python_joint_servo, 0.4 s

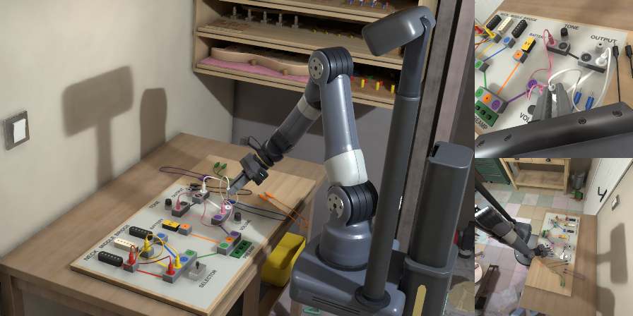R joints 34 30 113 69 48 -128, 457 -82 100, 54 47 -70, 65 -76 0, 10. Torso joints 508. Base. Camera -272 1505 1035, 37 -82 -43, -90 -43 5
arm.servo_j([0.592, 0.521, 1.978, 1.198, 0.831, -2.240])
arm.gripper.move(0.010)
torso.move(0.508)
base.move(0.000, 0.000, 0.000)

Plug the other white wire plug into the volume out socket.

arm.servo_j([0.591, 0.565, 1.985, 1.244, 0.810, -2.305])
arm.gripper.move(0.000)
